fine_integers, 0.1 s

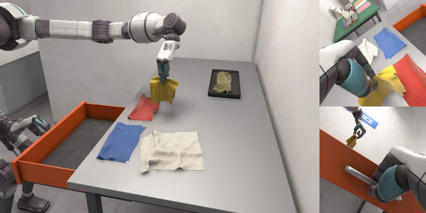R 432 -94 768, 82 2 -58, 58 1 82, 0, tips 21 51 152, 26 67 153, 6 65 152. L 937 103 1024, 0 -1 -100, -1 100 -1, 0, tips 22 -50 152, 24 -70 154, 9 -56 79. Base. Camera 1188 -982 1435, -22 87 -44, 97 24 0
43173,-9386,76840,16318,16698,8652,0,2133,5057,15212,2594,6697,15259,575,6506,15166,93699,10304,102400,-125,31409,-86,0,2240,-4973,15160,2446,-7030,15368,908,-5622,7865,0,0,0

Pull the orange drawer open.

42877,-9502,77036,16313,16745,8667,0,2133,5057,15112,2553,6750,15235,582,6566,15121,93632,10257,102460,-123,31403,-78,0,2346,-6770,14460,2758,-5178,14637,907,-5633,7869,-9,1,1
